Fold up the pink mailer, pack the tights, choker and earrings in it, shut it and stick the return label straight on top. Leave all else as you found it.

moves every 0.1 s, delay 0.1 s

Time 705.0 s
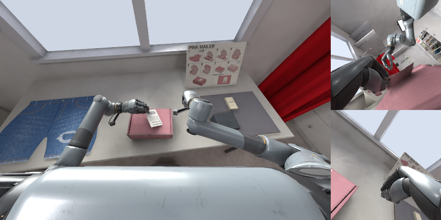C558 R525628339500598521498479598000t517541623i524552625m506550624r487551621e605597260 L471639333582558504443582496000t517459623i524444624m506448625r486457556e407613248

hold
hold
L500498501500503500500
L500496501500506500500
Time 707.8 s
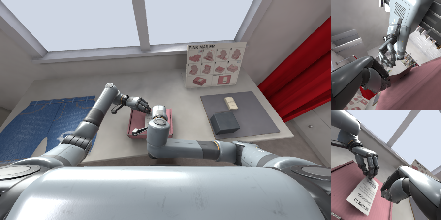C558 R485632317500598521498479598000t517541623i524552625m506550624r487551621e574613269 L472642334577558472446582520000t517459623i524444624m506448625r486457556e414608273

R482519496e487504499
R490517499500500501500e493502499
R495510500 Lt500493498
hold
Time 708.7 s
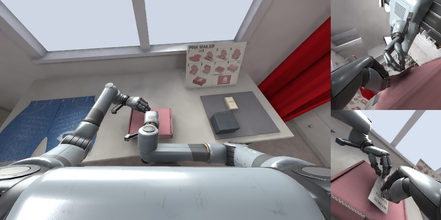C558 R478639316500598521499479598000t517541623i524552625m506550624r487551621e567615269 L472642334577558472446582519000t517459624i524444624m506448625r486457556e414608273

R500505500
R500506500
R500506500
R500506499
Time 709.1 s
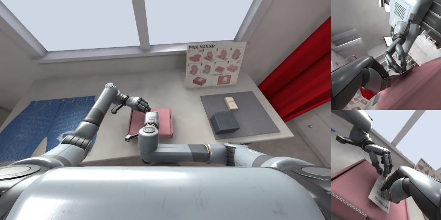C558 R477642316500598521499479598000t517541623i524552625m506550624r487551621e567615268 L472642334577558472446582520000t517459624i524444624m506448625r486457556e414608273

R500506499
R500506500
R500500500t502511496i499493497m500497498
Rt503520492i499487495m500494497
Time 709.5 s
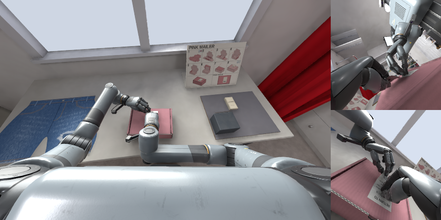C558 R477643316499598521499479598000t516542623i524552625m506551625r487551621e567616268 L472642334577558472446582520000t517459624i524444624m506448625r486457556e414608273

Rt504523489i499485493m500493496
Rt503522489
Ri499486494
Rt503519490i499487494m500494497
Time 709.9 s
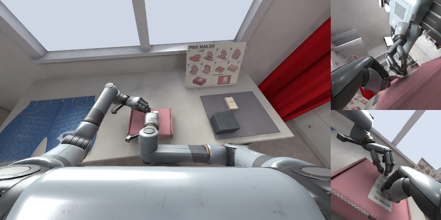C558 R477643316500598521499479598000t516544622i524551624m506550624r487551621e567616267 L472642334577558472446582519000t517459624i524444624m506448625r486457556e414608273

Rt503515492i499490495m500495497
R500503500t502507496i500494498m500498499
R501505500t500500499i500499500m500501500
R501507500t500497500i500501500m500501501
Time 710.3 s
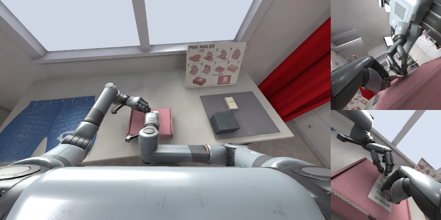C558 R477644316500598521499479598000t516544621i524552624m506550624r487551621e567616267 L472642334577558472446582519000t517459624i524444624m506448625r486457556e414608273

R501508500t501507497i500495498m500498499
Rt503516493i499490495m500495497
R501508500t504521491i499487494m500493497 Lt501491497i500505498
Lt501493497i500504498
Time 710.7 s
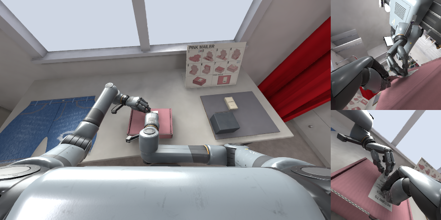C558 R477644316499598522499478598000t515543621i524551624m506551624r487551621e567616268 L472642334577558472446582520000t517459624i524444624m506448625r486457556e414608273

hold
Ri499487494 Lt501495498i500503499m500503498
R501508501t504519492 L501499500t500498500i500501500m500501500
Rt504520492i499486494m500493497 L502497500t500501500i500498500m500498500
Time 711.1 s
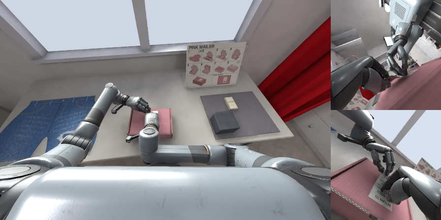C558 R477644316499598522498478598000t515545621i524551624m506551624r487551621e567616268 L472642334577558472446582520000t517459623i524444624m506448624r486457556e414608273

L503496500t500502500i500498500m500497500
L503497500t500501500i500499500m500499500
Lm500499500
L501500501t500503500i500497500m500496500
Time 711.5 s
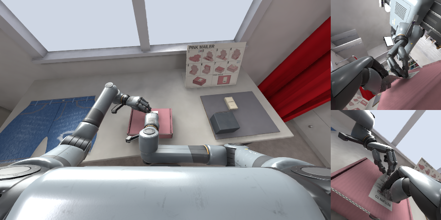C558 R477644316499598522498478598000t515546621i524552624m506551624r487551621e567616268 L473640334576558472446582520001t517461623i525442624m506446624r486457556e413608273

R501508501 Lt500509500i501491500m500490500r500502504
Lt500511500i501490500r500503506
Lt500510499i500496500m500495500r500502507
L499500502i500501500r500501506
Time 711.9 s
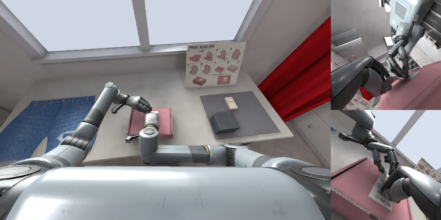C558 R477644316499598522498478598000t515546621i524552624m506551624r487551621e567616268 L473640334577558472446582520016t517469624i525434624m506438624r487459560e413608272

L497500504t500503500i500504500r500500504
L494500507r500500503
L490499510t500501500
L487498512t498499500
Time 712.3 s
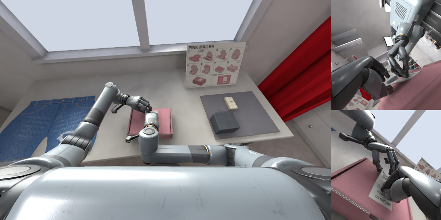C558 R477644316499598522498478598000t515546621i524552625m506552624r487551621e567616268 L472640334577558471446582520020t518474623i525436624m506437624r487460566e413608274

R502507500 L483493516
R502508500 L479487518t497500500i500499500
L471478514500497502500t498495499i500501500m500502499r500500499
L465471507500494504500t498492498i500503499m500503499r500500498
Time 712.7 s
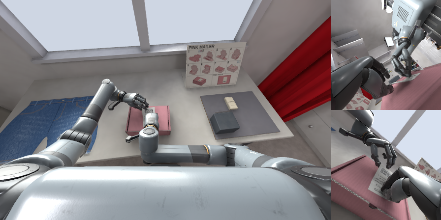C558 R477644316499598522498478598000t515547621i524552625m506552624r487551621e567616268 L466638339577557471446582519020t519473624i525437624m506437624r487460567e413604278

L463475493501490506500t498494499i500502500m500502500
L467486479500486509500t499501500i500498500m500497500r500500501
R501508499 L470492471499484510500t500505501i500495501m500495501e464498441
L472492470500484509500t500506501m500495501e468492441
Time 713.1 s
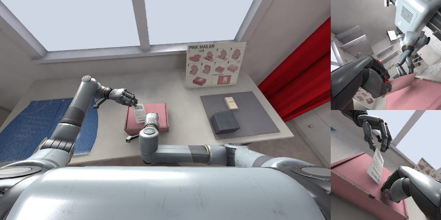C558 R477644316499598522498478598000t515547621i524552625m506552624r487551621e567616267 L452628337574565483436576510013t517468623i525438624m506438624r487460565e400604265

L473493471500485509500t500506501i500496501m500496501
L472493471499485509500t499505500i500497500m500497500
L473493472499484509500t499505500
L473493472500484509500m500498500
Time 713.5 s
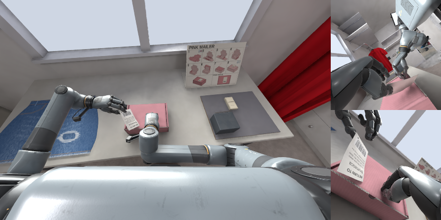C558 R477644316499598522498478598000t515547621i524552625m506552624r487551621e567616268 L439625324566575500425566493025t517475624i525433625m506433625r487460567e388599239

L473493471500485509500t500503500i500498500m500498500
L474494473499485509500t500503500i500498500m500498500
L477495476499487508500i500498500
L481496481500490506500m500499500
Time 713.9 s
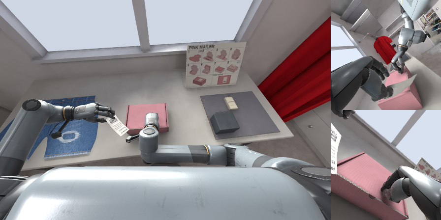C558 R477644316499598522498478598000t515547621i524552625m506552624r487551621e567616268 L427622312553584515420555474032t516479624i526431625m506430625r487460567e386590215

L489498490500494504500t501500500e503490481
Lt501499500e499494495
hold
Lt500498500
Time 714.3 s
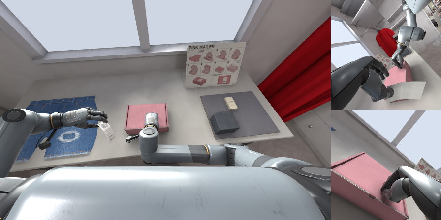C558 R477644316499598522498478598000t515547621i524552625m506552624r487551621e567616268 L421621307545587520420550466034t517480624i526429625m506429625r487460567e388586205

hold
Lt500498500
L499501501
L499501502
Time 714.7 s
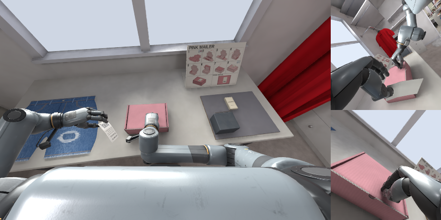C558 R477644316499598522498478598000t515547621i524552625m506552624r487551621e567616268 L422622307546587520420550466032t517478623i526429625m506429625r487460567e388586205

L500501502
hold
hold
hold
